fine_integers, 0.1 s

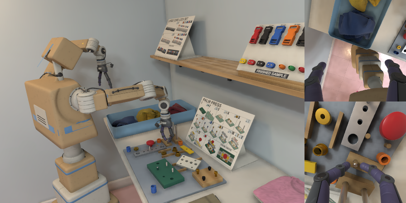R 491 -300 808, 0 0 -100, 3 100 0, 20, tips 0 -19 146, 0 18 146. L 377 160 1132, 0 0 -100, 0 -100 0, 126, tips 0 75 146, 0 -74 147. Base. Camera -433 -1287 1497, 61 73 -30, 74 -67 -10
49119,-29991,80798,-440,-31389,-8,2041,0,-1888,14633,0,1813,14634,37695,16040,113217,-31405,0,30,12610,0,7455,14602,0,-7401,14657,0,0,0

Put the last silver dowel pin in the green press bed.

49163,-30027,80125,-444,-31422,-14,2059,0,-1922,14630,0,1790,14625,37676,16044,113226,-31413,-1,16,12610,0,7455,14602,0,-7401,14657,1,2,0
